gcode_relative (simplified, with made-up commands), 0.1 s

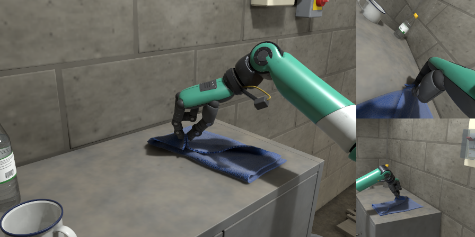R 741 99 61, 37 -2 -93, 63 74 23, 0, tips 21 48 151, 25 70 153, 9 56 79. Camera 158 631 400, 71 -61 -35, -65 -76 1

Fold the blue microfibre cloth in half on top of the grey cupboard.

G91 G1 X3.5 Y-5.6 Z4.8 A2.6 B1.5 C-0.8 S0.0
